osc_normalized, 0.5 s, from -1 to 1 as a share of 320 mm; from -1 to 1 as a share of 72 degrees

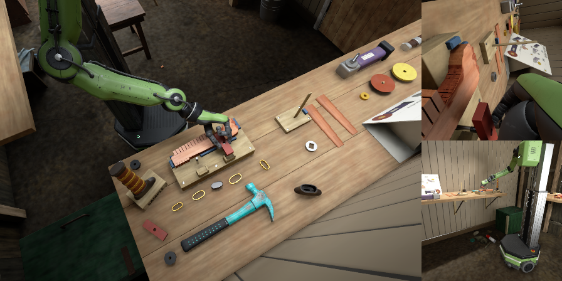R 426 -590 926, 27 -68 -68, 93 36 1, 10, tips 13 30 124, 15 66 125, 7 45 63, -10 43 56. Base. Camera 359 -909 1623, 3 43 -90, 100 -9 -1

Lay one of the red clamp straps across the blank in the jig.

[-0.001, 0.002, -0.046, 0.006, -0.003, -0.007, 1.00, 0.000, 0.000, 0.000, 0.000, 0.000, 0.000, 0.000, 0.000, 0.000, 0.000, 0.000, 0.000, 0.000, 0.000, 0.000]
